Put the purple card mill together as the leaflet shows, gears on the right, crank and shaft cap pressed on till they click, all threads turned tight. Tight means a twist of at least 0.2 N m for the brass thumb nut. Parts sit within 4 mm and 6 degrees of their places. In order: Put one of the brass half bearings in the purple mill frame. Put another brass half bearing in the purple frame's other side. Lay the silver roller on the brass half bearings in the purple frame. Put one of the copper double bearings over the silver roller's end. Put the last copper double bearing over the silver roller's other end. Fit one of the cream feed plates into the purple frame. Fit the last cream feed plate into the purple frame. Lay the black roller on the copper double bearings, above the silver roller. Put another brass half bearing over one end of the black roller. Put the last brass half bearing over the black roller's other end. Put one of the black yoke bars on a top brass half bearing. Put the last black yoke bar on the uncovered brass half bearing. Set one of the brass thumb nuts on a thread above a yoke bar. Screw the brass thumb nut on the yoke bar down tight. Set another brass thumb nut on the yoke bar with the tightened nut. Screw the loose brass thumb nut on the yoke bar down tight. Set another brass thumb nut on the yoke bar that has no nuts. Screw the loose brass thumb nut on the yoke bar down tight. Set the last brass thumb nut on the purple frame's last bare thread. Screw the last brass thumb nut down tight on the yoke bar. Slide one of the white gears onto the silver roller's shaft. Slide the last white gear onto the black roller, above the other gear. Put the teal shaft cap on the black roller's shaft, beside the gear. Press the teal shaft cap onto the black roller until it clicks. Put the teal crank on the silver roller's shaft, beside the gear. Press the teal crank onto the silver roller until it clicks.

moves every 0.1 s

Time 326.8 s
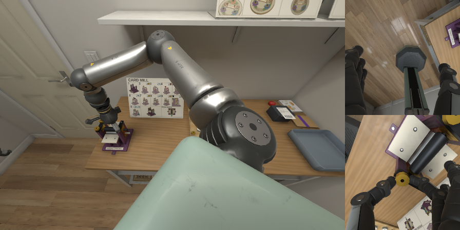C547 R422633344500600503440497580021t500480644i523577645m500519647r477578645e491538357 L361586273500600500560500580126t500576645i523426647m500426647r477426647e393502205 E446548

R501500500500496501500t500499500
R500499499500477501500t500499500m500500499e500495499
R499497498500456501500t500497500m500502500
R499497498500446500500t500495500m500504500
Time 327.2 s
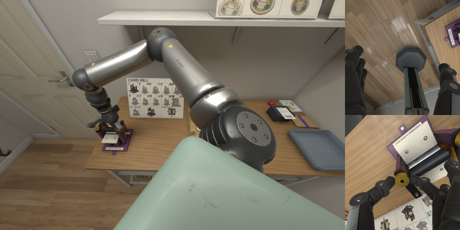C547 R422633344498600502411497546025t500478644i523577645m500520647r477578645e492536356 L361586273500600499560500580126t500576645i523426647m500426647r477426647e393502204 E446548

R500498499500445500500t500495500m500503500e498490496
R500498499500445500500t500497500i500505498m500503500r500505498
R501499499500445500500t500499500i500515492m500502500r500513493e497489495
R501500499500445500500i500517491r500514492
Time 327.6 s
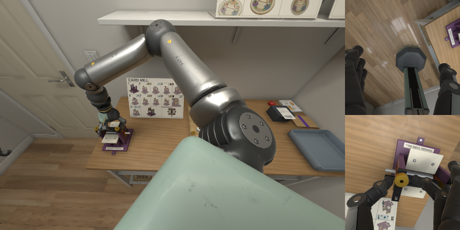C547 R422633344497600499407497465032t500474644i523586641m500523647r477585642e492531355 L361586273500600500560500580126t500576645i523426647m500426647r477426647e393502204 E446548

R501499499500445500500i500515490r500513492
R501499499500445500500i500511491r500512491e495499497
R501499499500445500500i500505496r500510492e496503499
R502499499501445500500i500509493r500508494
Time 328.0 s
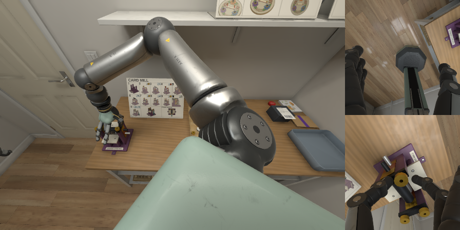C547 R422633344499600497464497407032t500474644i523596635m500524647r477599632e491529354 L361586273500600500560500580126t500576645i523426647m500426647r477426647e393503204 E446548

R501499499501445500500e494501497
R501499499500445500500i500504496r500502498
R502500499500444500500i500502498e494505498
R501499500501444500500i500502498
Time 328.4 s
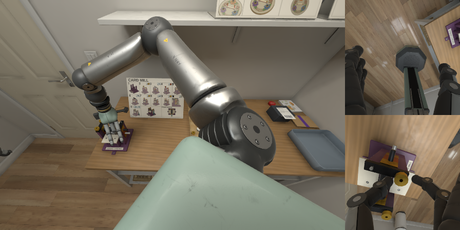C547 R422633344502600497546497411032t500474644i523600632m500524647r477600632e489529353 L361586273500600500560500580126t500576645i523426647m500426647r477426647e393502205 E446548

R501499500501445500500i500503498r500504497e493503497
R500498499500446500500i500504496r500504496
R501500499500445500500i500502498e495502498
R501499500501444500500r500504497e495502498
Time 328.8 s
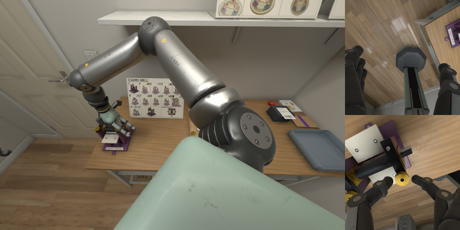C547 R422633344503600499597497474032t500474644i523603629m500524647r477599632e488529352 L361586273500600500560500580126t500576645i523426647m500426647r477426647e393503205 E446548

R502499500501445500500r500502498e496502498
R501499499500445500500r500504497
R501500499500445500500r500501499e498501499
R501499499500445500500e498502500
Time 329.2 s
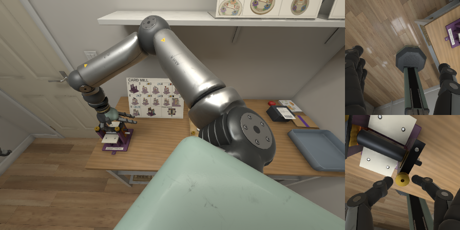C547 R422633344503600502584497554032t500474644i523603629m500524647r477602630e487528351 L361586273500600500560500580126t500576645i523426647m500426647r477426647e393502205 E446548

R501499499500445500500e499503501
R500499500501445500500r500502498
R501500499501449500500
R501499499500468500500
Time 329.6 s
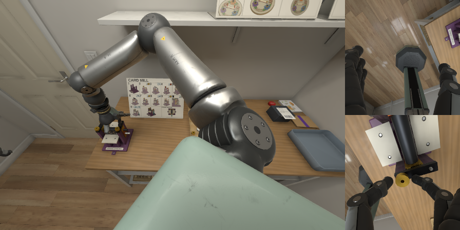C547 R422633344501600504522496598032t500474644i523603629m500524647r477601631e487527351 L361587273500600500560500580126t500576645i523426647m500426647r477426647e393503204 E446548

R501499499500489500500
hold
hold
Rm500498500r500502498
R501499499500501500500t500504501m500495500
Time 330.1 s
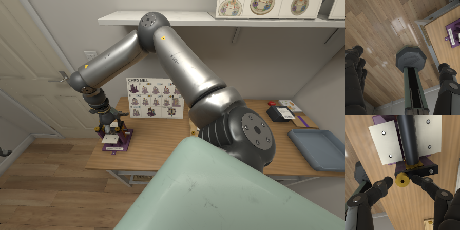C547 R422633344501600504518496598031t500474644i523603629m500523647r477601631e487526351 L361587273500600500560500580126t500576645i523426647m500426647r477426647e393503204 E446548

Rm500495500
Rt500504500m500495500
Rt500501500m500498500
R501499500500504500500t500506498i500498502m500490497r500501499
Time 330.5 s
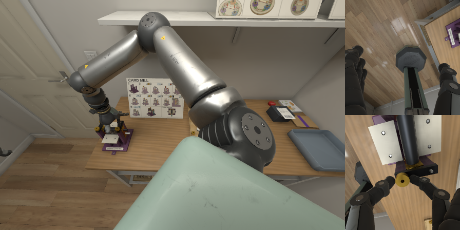C547 R422633344501600504519496598024t500478645i523603629m500519647r477600631e487526351 L361587273500600500560500580126t500576645i523426647m500426647r477426647e393503204 E446548

R502499500499523500500t500512496i500494505m500481492r500498501
R502499500499543501500t500513495m500480491r500495504
R502500500500552500500i500494505m500481492r500494505
R502499499500553500500t500514495i500494505m500480492r500495504
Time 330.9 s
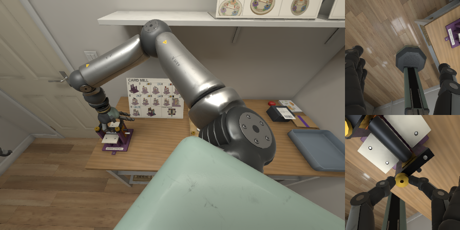C547 R422633344502600502574497567019t500479644i523597634m500516646r477593637e488530353 L361587273500600499560500580126t500576645i523426647m500426647r477426647e393503204 E446548

R502499499500553500500i500494505r500497502
R502499499500554500500i500493505r500497502e498511502
R501499499500554500500
R501499499499554500500t500513496m500482493r500497502e499509502
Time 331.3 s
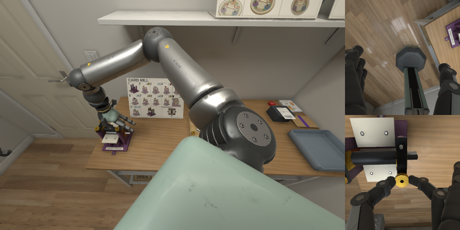C547 R422633344503600500600497492019t500480644i523589640m500516646r477590639e489535355 L361586273500600500560500580126t500576645i523426647m500426647r477426647e393502204 E446548

R501499499499554500500t500512496i500497502e499503500
R501499499500554500500
R501499499500554500500t500511496i500497502m500483493e500500500
R501499499500554500500t500510497m500484494
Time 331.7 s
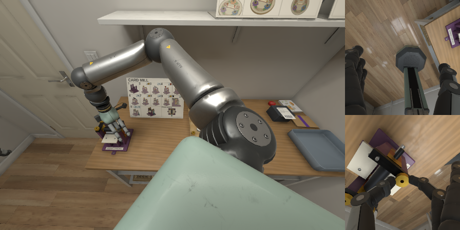C547 R422633344502600497562497422019t500480644i523587641m500517646r477587641e490536356 L361586273500600500560500580126t500576645i523426647m500426647r477426647e393502204 E446548

R501499499500554500500i500499500m500485494
R501499500499553500500e501502501
R500499500499555500500t500509497m500486495
R500499499500555500500i500497502e502504502
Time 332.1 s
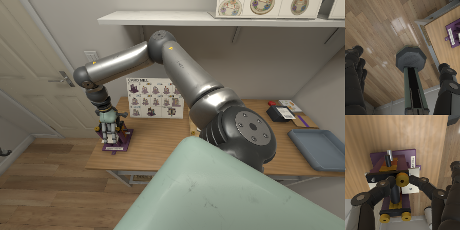C547 R422633344499600497485497401019t500480645i523586642m500517646r477587641e492538357 L361586273500600500560500580126t500576645i523426647m500426647r477426647e393502205 E446548

R501499499500554500500i500495502m500486495e500500500
R500499500500553500500t500508497i500496502
R500498500499554500500m500487495e500501500
R501499500499554500500i500497501e499498499
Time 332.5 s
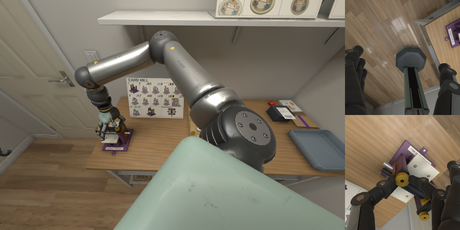C547 R422633344497600498417497444020t500480645i523581644m500517646r477587641e493538358 L361586273500600500560500580126t500576645i523426647m500426647r477426647e393502205 E446548

R501499500500554500500
R500499500500554500500e498499499
R500499500500554500500e496496497
R501498500500554500500t500509497i500499500m500486495e495494496
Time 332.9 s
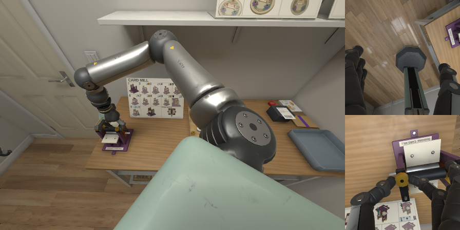C547 R422633344497600500403497522020t500480645i523578645m500517646r477587641e493537357 L361586273500600500560500580126t500576645i523426647m500426647r477426647e393502205 E446548

R501498500500554500500m500485494
R501499500500550500500t500510497m500484494
R501499500500532500500
Rm500485494
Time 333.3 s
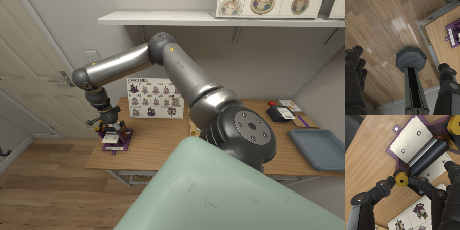C547 R422633344498600502431497572019t500479645i523577645m500516646r477587641e492539357 L361586273500600500560500580126t500576645i523426647m500426647r477426647e393502205 E446548

Rm500486495
R502498500500500500500t500509497m500487496
Rt500507498m500491497
R501499500t500502499m500497499
Rt500499500m500500499
Rm500501500
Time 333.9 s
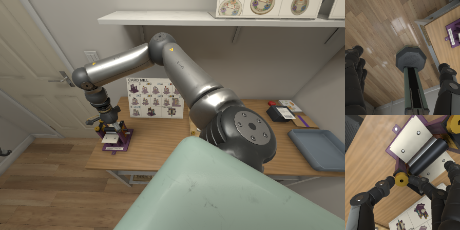C547 R422633345498600502431497572022t500478645i523577645m500517647r477587641e492539357 L361586273500600500560500580126t500576645i523426647m500426647r477426647e393502205 E446548

R502499500500496501500t500499500e499497499
R501499499500477501500m500501500e499494498
R501499499500457500500t500497500i500503499m500504500r500502499
R501499499500448500500t500496500m500505500
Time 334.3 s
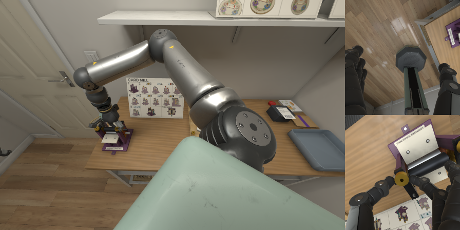C547 R422633345497600501407497536026t500476645i523579644m500520647r477588640e493537357 L361586273500600500560500580126t500576645i523426647m500426647r477426647e393502204 E446548

R501499498500446500500i500508496r500505497e497490496
R501500498501447500500t500499500i500515492m500503500r500505496
R500499499501447501500i500517490
R501499499500446500500i500515490r500507495e495489494
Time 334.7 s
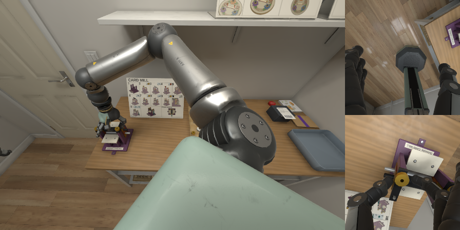C547 R422633344497600499406497466032t500474645i523592638m500523647r477592637e493533356 L361586273500600500560500580126t500576645i523426647m500426647r477426647e393502205 E446548

R501498499500446500500i500509493m500501500r500510492
R501499499500447500500i500506495e495496496
R501500499501446500500
R501499499501446500500i500502498e494501497
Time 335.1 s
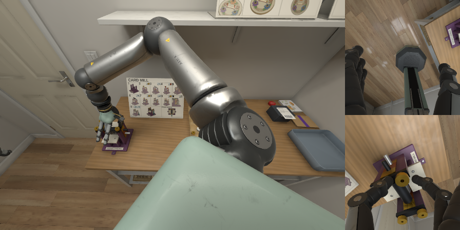C547 R422633344499600497471497404032t500474645i523602630m500524647r477602630e491529354 L361586273500600499560500580126t500576645i523426647m500426647r477426647e393502204 E446548

R501499499500446500500r500501499
R502500499500447500500i500501499e495502498
R501499499500446501500i500503497
R501499500501446500500e494502497
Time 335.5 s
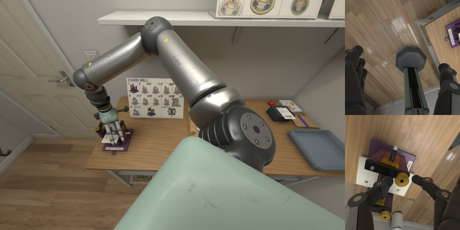C547 R422633344501600497549496413032t500474645i523601631m500524647r477602629e489529353 L361586273500600500560500580126t500576645i523426647m500426647r477426647e393502204 E446548

R501499500501446500500i500503497
R501499499500446500500e495502498
R501498499500447501500
R502499499501446501500e496501498
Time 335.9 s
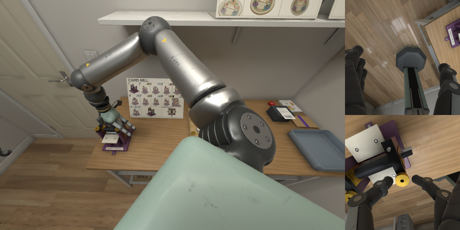C547 R422633344503600499597497476032t500474645i523601631m500524647r477602629e488529352 L361586273500600500560500580126t500576645i523426647m500426647r477426647e393502204 E446548

R501500499501446500500
R501500500500446500500e496502498
R500498500500446500500e498503500
R501499499500446500500e498503500
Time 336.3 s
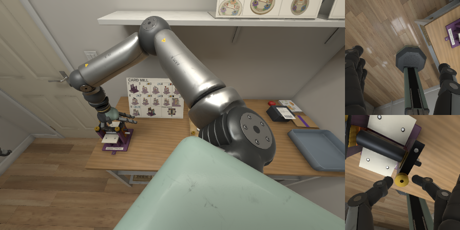C547 R422633345503600501584497555032t500474645i523601631m500524647r477602629e488529352 L361586273500600500560500580126t500576645i523426647m500426647r477426647e393503205 E446548

R501499499501446501500e498500499
R501499499501446501500e501501501
R501499500500449500500e500502501
R501500500500469500500
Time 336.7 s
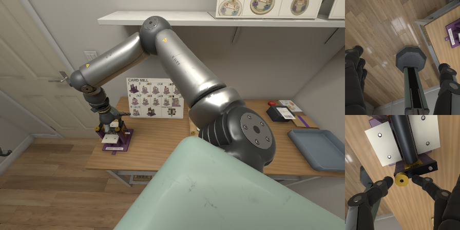C547 R422633345501600503523497597032t500474645i523601631m500524647r477602629e488529352 L361586273500600500560500580126t500576645i523426647m500426647r477426647e393503204 E446548

R501499500
hold
R501499499
Rt500502500i500502498m500498500
Rt500505500m500495500
Rt500505500m500495500
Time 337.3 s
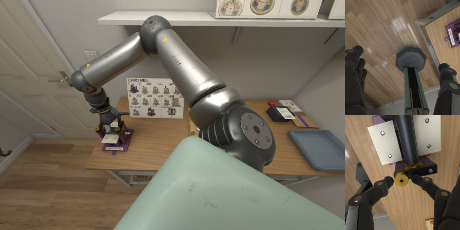C547 R422633345500600503520497598029t500476645i523600631m500523647r477602629e489528352 L361587273500600500560500580126t500576645i523426647m500426647r477426647e393503204 E446548

Rt500505500m500495500
Rt500507497i500502498m500490496r500498501
Rt500515494i500499501m500478490r500495504
R501499500500504500500i500495504r500494505
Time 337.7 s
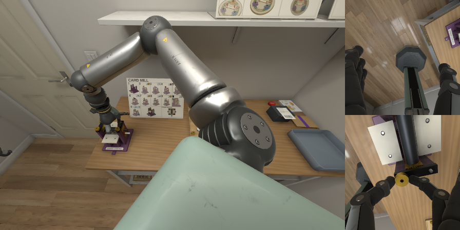C547 R422633345500600503520497598021t500479645i523599632m500517646r477600631e489528352 L361586273500600500560500580126t500576645i523426647m500426647r477426647e393503205 E446548

R501499500500523500500t500516494i500493505m500478491r500494505
R502499499500543500500t500518492i500493505m500475488r500494505
R502499499500551500500t500519492i500493505m500474488r500493505
R501499499500553500500t500521492i500493504m500473487r500493504
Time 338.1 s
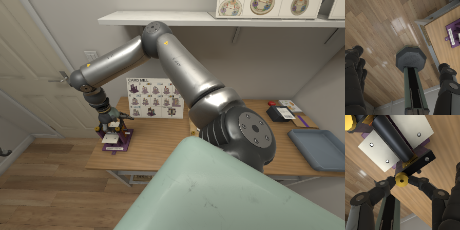C547 R422633345502600502567497574019t500480644i523591638m500516645r477593637e489532354 L361586273500600500560500580126t500576645i523426647m500426647r477426647e393503205 E446548

R501499499500554500500t500520492i500493504r500493504
R501498499500554500500m500474488r500493504
R502498499500554500500t500518493i500494503m500475489r500493504e497503499
R502499499500554500500t500517493m500476489r500493504e499499499
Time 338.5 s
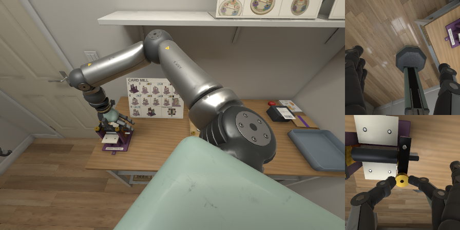C547 R422633344503600500600497502018t500480644i523584642m500517645r477585642e489536355 L361586273500600499560500580126t500576645i523426647m500426647r477426647e393502204 E446548

R501498499500554500500t500516494i500495502m500477490r500493503e498501499
R501499499499555500500i500496502m500478490e499502500
R501499499499554500500t500515494
R501498499500554500500i500498501m500479491e501502501
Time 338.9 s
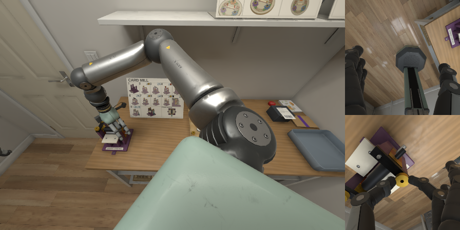C547 R422633344502600497569497427019t500480644i523579645m500517645r477578645e490537356 L361586273500600500560500580126t500576645i523426647m500426647r477426647e393502204 E446548

R501499499500554500500e502500501
R501498499500553500500
R501498499500554500500e501502501
R500499500500554500500
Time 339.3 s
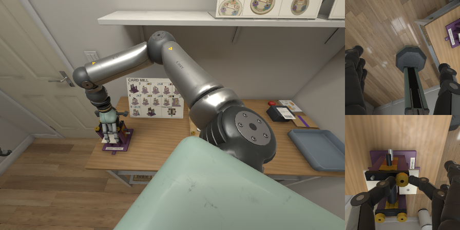C547 R422633344500600497494497400019t500480644i523578645m500517646r477578645e492538357 L361586273500600500560500580126t500576645i523426647m500426647r477426647e393502204 E446548

R500498500500554500500t500514495m500479491e502504502
R501498500500554501500e500500500
R501499500500554501500m500480491
R501498500500555500500e500500500
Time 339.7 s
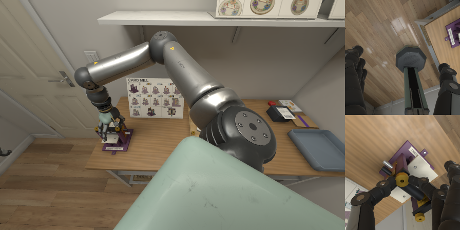C547 R422633344497600498423497437019t500480644i523578645m500517646r477578645e493539358 L361586273500600500560500580126t500576645i523426647m500426647r477426647e393502205 E446548

R501498500499554500500t500513495m500480492e497497498
R500498500500554500500e496496497
R501498500500554500500e497498498
R501498500500554500500
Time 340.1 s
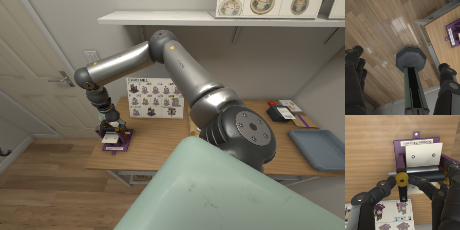C547 R422633344497600500401497513019t500480644i523578645m500517646r477578645e493538357 L361586273500600500560500580126t500576645i523426647m500426647r477426647e393502205 E446548

R501499500500554500500e495502498
R501499500500551500500t500512496m500482493e495497497
R501498500500531500500
R501498500500511500500t500512496m500483493
